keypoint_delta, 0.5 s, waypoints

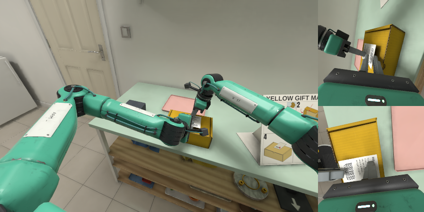R 177 436 542, -25 96 9, 33 0 95, 0. L 150 423 456, 52 49 70, -17 86 -48, 14. Base. Head 21 34. Camera 531, 0 57 82, 100 0 0

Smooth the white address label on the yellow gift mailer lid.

R501499500500499501500499501 L466476484501500500501500500
